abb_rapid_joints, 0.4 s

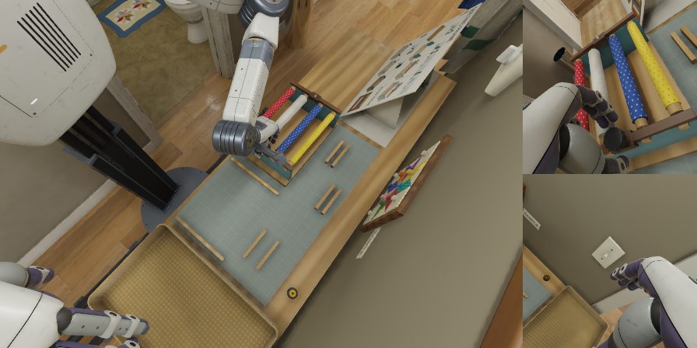R joints 102 63 -67 129 -98 97 -117, 445 -230 520, 0 0 -100, 100 0 0, 96, tips 15 -12 123, 21 106 124, 4 106 125, -13 107 122, -28 104 102. L joints 61 31 -93 105 50 -115 162, 441 183 140, 0 0 -100, -8 -100 0, 43, tips 15 -18 125, 24 -76 125, 7 -76 126, -10 -40 66, -21 -39 59. Torso joints 905. Base. Camera 593 -128 802, -18 32 -93, 90 44 -2
T_ROB_R: MoveAbsJ [101.6,63.2,-66.7,129.2,-98.5,97.3,-116.8], vmax, fine, tool0;
T_ROB_R: g_MoveTo 96.0;
T_ROB_R: Set_thumb [15.0,-12.0,123.1];
T_ROB_R: Set_index [21.1,105.6,124.2];
T_ROB_R: Set_middle [4.0,106.3,125.3];
T_ROB_R: Set_ring [-12.5,106.7,121.6];
T_ROB_R: Set_little [-28.1,104.4,102.2];
T_ROB_L: MoveAbsJ [61.4,30.9,-93.0,105.3,50.3,-115.5,161.6], vmax, fine, tool0;
T_ROB_L: g_MoveTo 42.9;
T_ROB_L: Set_thumb [14.8,-17.7,124.7];
T_ROB_L: Set_index [23.6,-75.5,125.2];
T_ROB_L: Set_middle [6.7,-75.7,125.6];
T_ROB_L: Set_ring [-10.3,-40.2,65.8];
T_ROB_L: Set_little [-21.3,-39.3,59.3];
Set_torso [905.3];
Set_base [0.0,0.0,0.0];

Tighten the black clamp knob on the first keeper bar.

T_ROB_R: Set_thumb [14.9,-12.0,123.1];
T_ROB_L: MoveAbsJ [61.2,30.6,-93.2,105.3,50.2,-115.5,161.6], vmax, fine, tool0;
T_ROB_L: g_MoveTo 24.5;
T_ROB_L: Set_thumb [14.8,-27.3,124.7];
T_ROB_L: Set_index [23.6,-66.4,125.2];
T_ROB_L: Set_middle [6.7,-64.8,125.6];
T_ROB_L: Set_ring [-10.3,-40.1,65.8];
T_ROB_L: Set_little [-21.5,-39.5,58.7];
Set_base [-0.1,-0.1,0.0];
